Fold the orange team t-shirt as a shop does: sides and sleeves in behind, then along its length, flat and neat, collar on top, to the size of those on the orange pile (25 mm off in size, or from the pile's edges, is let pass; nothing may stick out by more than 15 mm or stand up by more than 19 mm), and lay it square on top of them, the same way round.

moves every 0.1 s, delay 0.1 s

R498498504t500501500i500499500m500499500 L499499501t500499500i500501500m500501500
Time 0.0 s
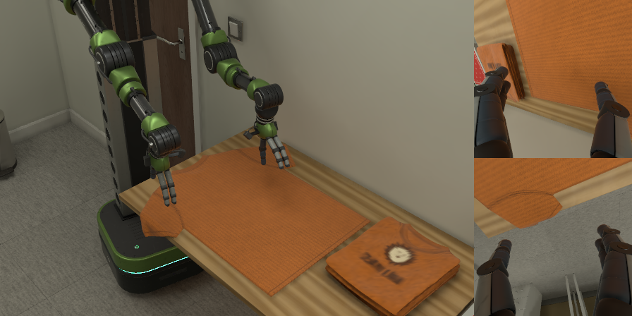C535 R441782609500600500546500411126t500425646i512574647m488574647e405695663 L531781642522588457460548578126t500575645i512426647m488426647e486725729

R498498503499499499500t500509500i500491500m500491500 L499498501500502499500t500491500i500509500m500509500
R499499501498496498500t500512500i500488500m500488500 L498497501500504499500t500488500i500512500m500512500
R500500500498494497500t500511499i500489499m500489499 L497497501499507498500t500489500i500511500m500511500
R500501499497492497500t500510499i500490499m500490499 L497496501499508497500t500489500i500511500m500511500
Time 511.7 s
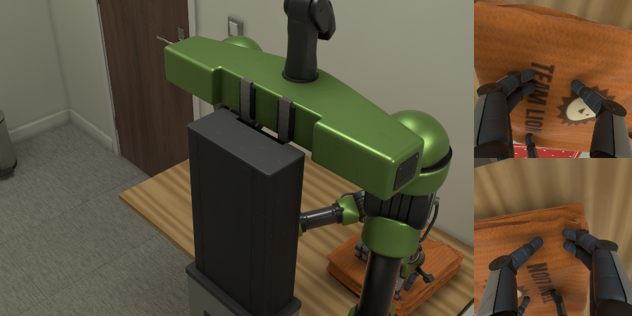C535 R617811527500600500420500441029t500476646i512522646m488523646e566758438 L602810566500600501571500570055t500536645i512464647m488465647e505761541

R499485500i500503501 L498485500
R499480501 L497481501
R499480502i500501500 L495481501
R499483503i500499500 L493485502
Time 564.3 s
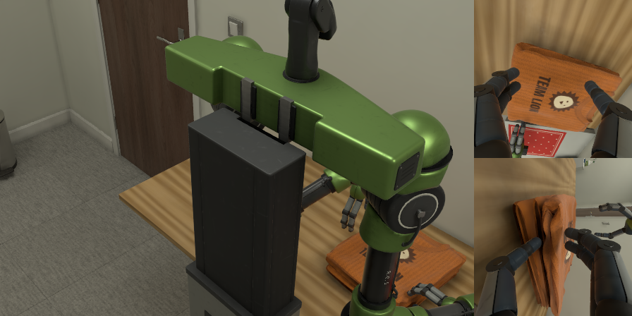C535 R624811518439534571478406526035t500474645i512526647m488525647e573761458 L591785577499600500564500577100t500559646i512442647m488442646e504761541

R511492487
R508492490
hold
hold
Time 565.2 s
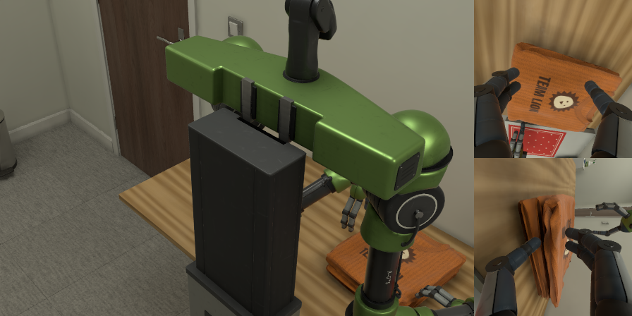C535 R628808513438535571477406526040t500471646i512528647m488528647e575761459 L591785577499600500564500577100t500559646i512442647m488442646e504761541

R500490502495494494500t500475500i500525500m500525500
R499489502495494493500t500474500i500526500m500526500
R500489503494493493500m500518499
R499488504494492492500t500491499
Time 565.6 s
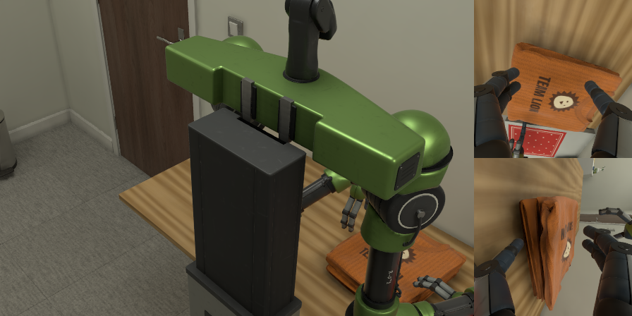C535 R629805514437543565469410529099t500441646i512557647m488557648e576761459 L591785577499600500564500577100t500559646i512442647m488442646e504761541

R500487504493491491500
R500487504493491491500
R499486505493491490500
R499486505493490490500
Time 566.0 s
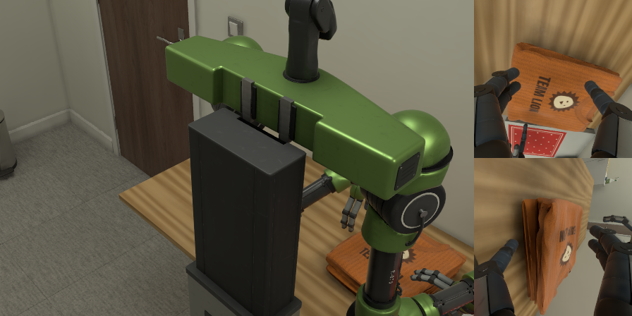C535 R629802515436554555457416533109t500436645i512563647m488563647e577761459 L591785577499600500564500577100t500559646i512442647m488442646e504761541

R499486506492490489500
R499486506492489489500
R499486507492489489500
R499487507492488488500
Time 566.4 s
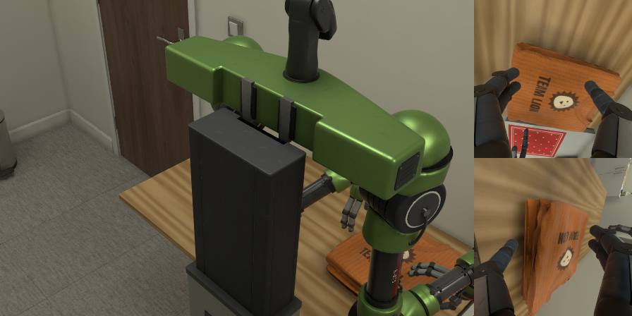C535 R629798516437564544446423534110t500436645i512563647m488563647e578761460 L591785577499600500564500577100t500559646i512442647m488442646e504761541

R498487507493488488500
R498488508494486487500
R498488508496484487500
R498488509497483486500
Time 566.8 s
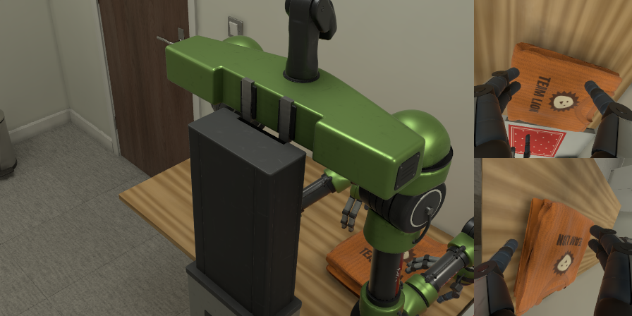C535 R629794519442577527429436530110t500436645i512563647m488563647e579761461 L591785577499600500564500577100t500559646i512442647m488442646e504761541

R498488509498483486500
R497488510498482486500
R497489510498482486500
R496490511498482486500
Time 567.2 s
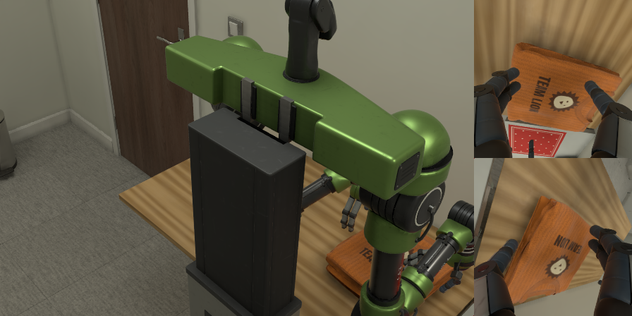C535 R629791522451586514416449517110t500436645i512563647m488563647e580761462 L591785577499600500564500577100t500559646i512442647m488442646e504761541

R496490510498483486500
R496491510498483486500
R495492510498483487500
R495493510499483487500
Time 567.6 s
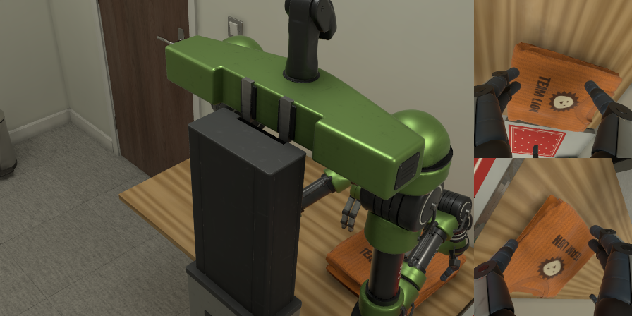C535 R628788525463593503407463501110t500436645i512563647m488563647e579761463 L591785577499600500564500577100t500559646i512442647m488442646e504761541

R495494509499483488500
R495495509501483489500
R495496508502483490500
R495496508503484491500
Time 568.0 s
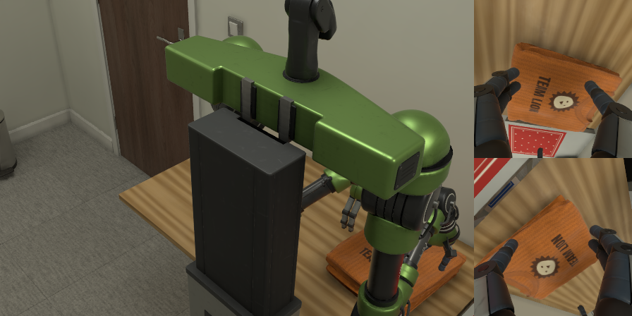C535 R627786528476597497405476483110t500436645i512563647m488563647e578761462 L591785577499600500564500577100t500559646i512442647m488442646e504761541

R495497508504484491500
R495497508504485491500
R495497507504485492500
R494497506503486493500
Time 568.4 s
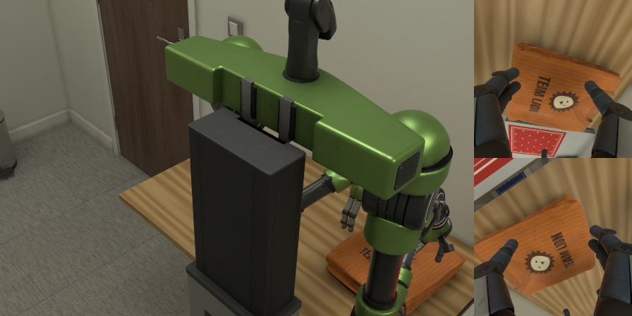C535 R626785531487599497407486465110t500436645i512563647m488563647e576761459 L591785577499600500564500577100t500559646i512442647m488442646e504761541

R495498506503487493500
R495498506503488493500
R495499506503489494500
R495499505502490495500
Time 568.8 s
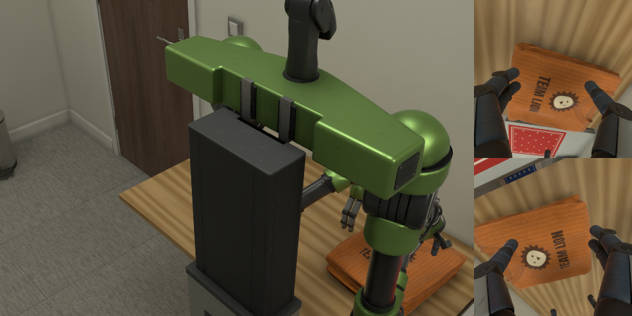C535 R625785533495600498413495452110t500436645i512563647m488563647e574761456 L591785577499600500564500577100t500559646i512442647m488442646e504761541

R496499504502491495500
R497499503
hold
hold
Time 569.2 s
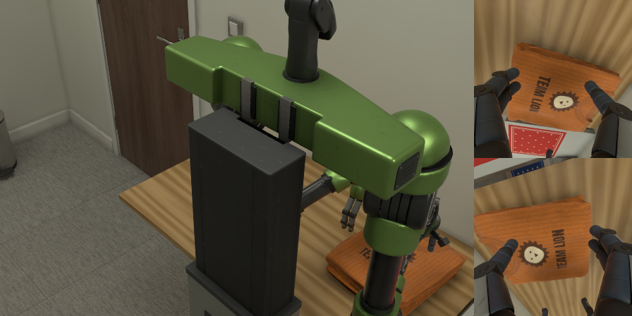C535 R624785534500600500417500444110t500436645i512563647m488563647e573761453 L591785577499600500564500577100t500559646i512442647m488442646e504761541

R499499500501499500500
hold
hold
R499500499500500500500
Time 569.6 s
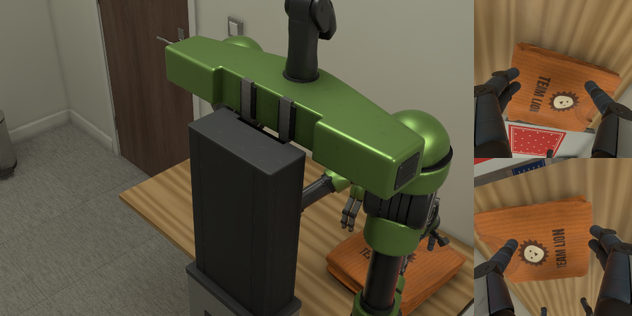C535 R624785535500600500418500443110t500436645i512563647m488563647e573761453 L591785578499600500564500577100t500559646i512442647m488442646e504761541

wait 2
R504499504 L505500503
R509499508 L510501507
R515499513 L516502512
R518500516 L519503515
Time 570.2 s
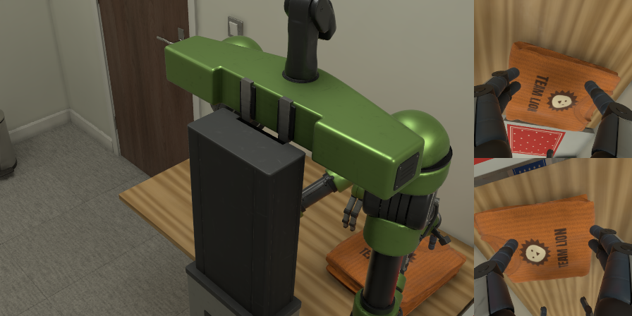C535 R625785536500600501418500443110t500436645i512563647m488563647e574761454 L593785578500600500564500577100t500559646i512442647m488442646e505761541

R518499517 L519502515
R515499515 L517501513
R510499510 L511500508
hold
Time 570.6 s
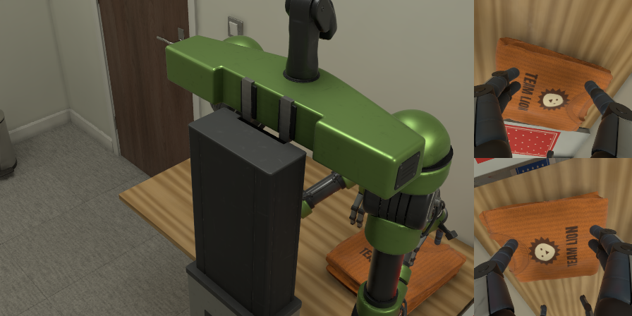C535 R631785541500600500418500443110t500436645i512563647m488563647e577761461 L600786583499600500564500577100t500559646i512442647m488442646e512760544

hold
L500500500
hold
hold
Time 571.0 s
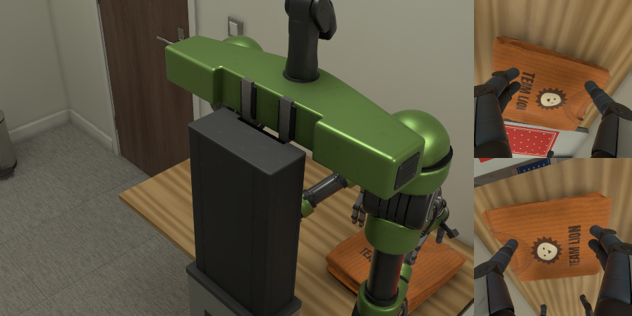C535 R632785542500600500418500443110t500436645i512563647m488563647e578761462 L601786584500600500564500577100t500559646i512442647m488442646e513760544

L502503500500501500500t500505500i500496500m500495500
L504506501500502500500i500495500
L507510501500503499500
L509514502500504499500
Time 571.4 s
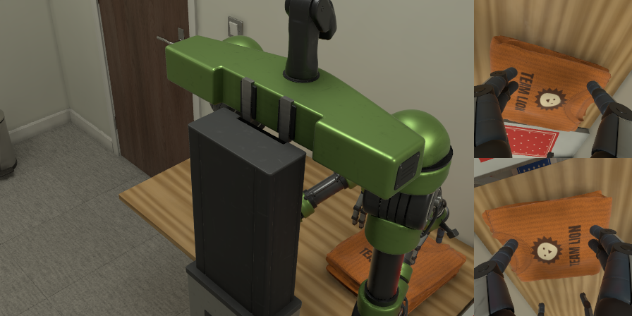C535 R632785542500600500418500443110t500436645i512563647m488563647e578761462 L602787584499600500565500576108t500563646i512438647m488438647e513760544

L510518502500505499500
L510521502500506500500
L508523502500506500500
L507525502500506500500
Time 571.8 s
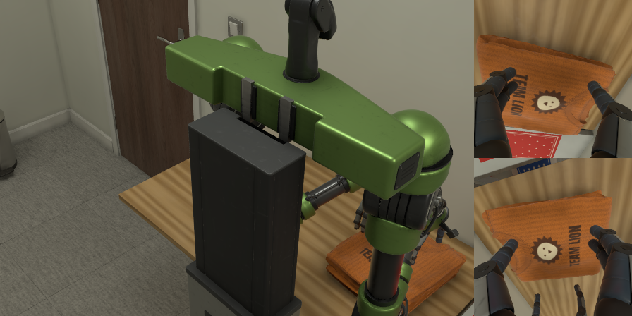C535 R632785542500600500418500443110t500436645i512563647m488563647e578761462 L605793585500600500569500572109t500564646i512437647m488437647e514760545

L505527501500506500500
L503528500500505499500
L501528500
L500527500
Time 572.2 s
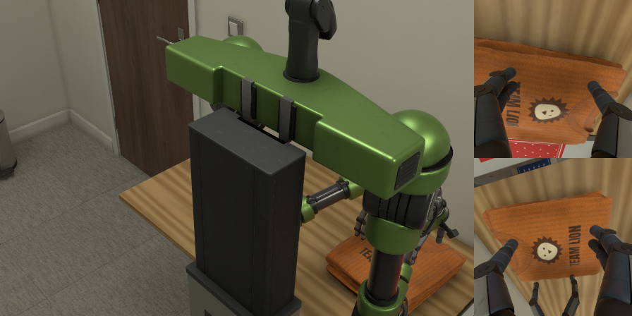C535 R632785542500600500418500443110t500436645i512563647m488563647e578761462 L607802586500600500573500568109t500564646i512437647m488437647e514760545

L499524500
L499521499
L499514499
L499507499
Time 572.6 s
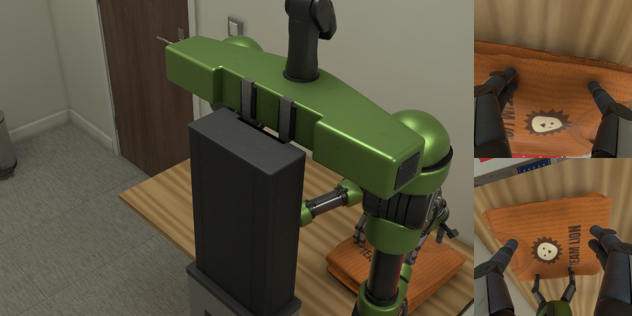C535 R632785542500600500418500443110t500436645i512563647m488563647e578761462 L607810586500600500574500567109t500564646i512437647m488437647e513760544

L498503500
L497502501
L496502502t500501500
L495502503
